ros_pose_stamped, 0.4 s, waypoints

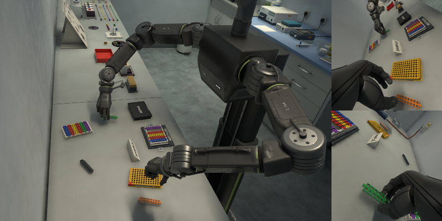R 496 -250 31, 1 0 -100, 33 94 0, 12, tips 12 28 104, 20 52 105, 5 53 105, -8 34 52, -17 33 47. L 433 258 129, 0 0 -100, -34 94 0, 24, tips 12 -21 104, 20 -57 105, 5 -58 105, -8 -34 56, -18 -33 50. Base. Camera 709 784 810, -37 -74 -56, -92 37 12
right_pose: {position: {x: 0.4963, y: -0.2496, z: 0.0315}, orientation: {x: 0.166, y: 0.986, z: 0.001, w: 0.003}}
right_gripper: {position: 0.0121}
right_thumb: {thumb_x: 0.0124, thumb_y: 0.0283, thumb_z: 0.1041}
right_index: {index_x: 0.0199, index_y: 0.0525, index_z: 0.1054}
right_middle: {middle_x: 0.0054, middle_y: 0.0534, middle_z: 0.1050}
right_ring: {ring_x: -0.0082, ring_y: 0.0341, ring_z: 0.0520}
right_little: {little_x: -0.0171, little_y: 0.0326, little_z: 0.0471}
left_pose: {position: {x: 0.4330, y: 0.2580, z: 0.1286}, orientation: {x: 0.172, y: -0.985, z: -0.001, w: 0.002}}
left_gripper: {position: 0.0236}
left_thumb: {thumb_x: 0.0123, thumb_y: -0.0213, thumb_z: 0.1043}
left_index: {index_x: 0.0202, index_y: -0.0574, index_z: 0.1051}
left_middle: {middle_x: 0.0051, middle_y: -0.0576, middle_z: 0.1053}
left_ring: {ring_x: -0.0081, ring_y: -0.0337, ring_z: 0.0556}
left_little: {little_x: -0.0177, little_y: -0.0331, little_z: 0.0498}
base: {forward: 0.0000, left: 0.0000, turn_left: 0.000}

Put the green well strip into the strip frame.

right_pose: {position: {x: 0.4417, y: -0.2075, z: 0.0851}, orientation: {x: 0.120, y: 0.992, z: -0.004, w: 0.030}}
right_gripper: {position: 0.0000}
right_thumb: {thumb_x: 0.0137, thumb_y: 0.0411, thumb_z: 0.0999}
right_index: {index_x: 0.0188, index_y: 0.0451, index_z: 0.1032}
right_middle: {middle_x: 0.0052, middle_y: 0.0469, middle_z: 0.1024}
right_ring: {ring_x: -0.0082, ring_y: 0.0341, ring_z: 0.0498}
right_little: {little_x: -0.0171, little_y: 0.0326, little_z: 0.0450}
left_pose: {position: {x: 0.4329, y: 0.2590, z: 0.1289}, orientation: {x: 0.168, y: -0.986, z: -0.002, w: 0.001}}
left_gripper: {position: 0.0234}
left_thumb: {thumb_x: 0.0126, thumb_y: -0.0220, thumb_z: 0.1043}
left_index: {index_x: 0.0204, index_y: -0.0580, index_z: 0.1055}
left_middle: {middle_x: 0.0051, middle_y: -0.0581, middle_z: 0.1058}
left_ring: {ring_x: -0.0082, ring_y: -0.0336, ring_z: 0.0555}
left_little: {little_x: -0.0175, little_y: -0.0331, little_z: 0.0499}
base: {forward: 0.0006, left: 0.0002, turn_left: 0.000}
